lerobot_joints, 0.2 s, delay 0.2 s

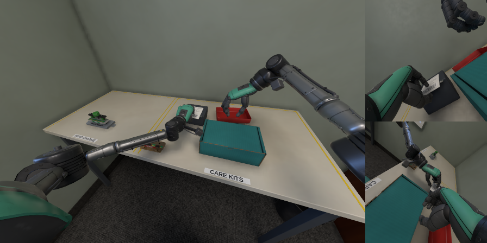R joints 92 5 -55 30 91 -88 -69, 640 -26 971, -1 0 -100, -3 100 0, 25, tips 15 27 124, 21 67 125, 4 67 125, -12 68 122, -28 70 109. L joints 55 46 -64 99 -21 -44 87, 677 170 901, 70 -4 -71, -71 2 -70, 9, tips 15 -29 124, 15 -63 126, 6 -43 74, -10 -40 66, -21 -39 59. Torso joints 225. Base. Head 19 30. Camera 151 29 1287, 74 28 -62, 32 -95 -5
{"right_j1.pos": 91.7, "right_j2.pos": 4.5, "right_j3.pos": -55.1, "right_j4.pos": 30.1, "right_j5.pos": 91.3, "right_j6.pos": -87.6, "right_j7.pos": -68.7, "right_grip.pos": 26, "right_thumb_x.pos": 15.2, "right_thumb_y.pos": 27.1, "right_thumb_z.pos": 123.9, "right_index_x.pos": 20.9, "right_index_y.pos": 67.0, "right_index_z.pos": 125.1, "right_middle_x.pos": 3.9, "right_middle_y.pos": 67.4, "right_middle_z.pos": 125.0, "right_ring_x.pos": -12.4, "right_ring_y.pos": 68.1, "right_ring_z.pos": 121.8, "right_little_x.pos": -27.6, "right_little_y.pos": 69.8, "right_little_z.pos": 109.3, "left_j1.pos": 55.3, "left_j2.pos": 46.4, "left_j3.pos": -64.4, "left_j4.pos": 98.6, "left_j5.pos": -20.7, "left_j6.pos": -43.9, "left_j7.pos": 86.9, "left_grip.pos": 10, "left_thumb_x.pos": 15.3, "left_thumb_y.pos": -28.9, "left_thumb_z.pos": 124.4, "left_index_x.pos": 15.3, "left_index_y.pos": -63.3, "left_index_z.pos": 125.9, "left_middle_x.pos": 6.3, "left_middle_y.pos": -43.5, "left_middle_z.pos": 74.4, "left_ring_x.pos": -9.9, "left_ring_y.pos": -40.0, "left_ring_z.pos": 66.2, "left_little_x.pos": -21.5, "left_little_y.pos": -39.3, "left_little_z.pos": 59.4, "t1.pos": 224.8, "forward.pos": 0.0, "left.pos": 0.0, "turn_left.pos": 0.0, "pan.pos": 18.9, "tilt.pos": 30.1}

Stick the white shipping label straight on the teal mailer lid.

{"right_j1.pos": 91.8, "right_j2.pos": 4.4, "right_j3.pos": -55.1, "right_j4.pos": 29.8, "right_j5.pos": 91.3, "right_j6.pos": -87.6, "right_j7.pos": -68.9, "right_grip.pos": 26, "right_thumb_x.pos": 15.3, "right_thumb_y.pos": 26.7, "right_thumb_z.pos": 124.0, "right_index_x.pos": 20.9, "right_index_y.pos": 67.2, "right_index_z.pos": 125.1, "right_middle_x.pos": 4.0, "right_middle_y.pos": 67.5, "right_middle_z.pos": 125.0, "right_ring_x.pos": -12.4, "right_ring_y.pos": 68.0, "right_ring_z.pos": 121.9, "right_little_x.pos": -27.6, "right_little_y.pos": 69.7, "right_little_z.pos": 109.3, "left_j1.pos": 55.7, "left_j2.pos": 46.4, "left_j3.pos": -64.3, "left_j4.pos": 98.7, "left_j5.pos": -20.1, "left_j6.pos": -44.0, "left_j7.pos": 86.3, "left_grip.pos": 0, "left_thumb_x.pos": 14.4, "left_thumb_y.pos": -35.2, "left_thumb_z.pos": 124.4, "left_index_x.pos": 16.1, "left_index_y.pos": -52.0, "left_index_z.pos": 126.0, "left_middle_x.pos": 6.2, "left_middle_y.pos": -43.5, "left_middle_z.pos": 74.5, "left_ring_x.pos": -10.0, "left_ring_y.pos": -40.4, "left_ring_z.pos": 66.6, "left_little_x.pos": -21.2, "left_little_y.pos": -39.3, "left_little_z.pos": 59.4, "t1.pos": 224.8, "forward.pos": 0.1, "left.pos": 0.0, "turn_left.pos": 0.0, "pan.pos": 18.8, "tilt.pos": 30.1}
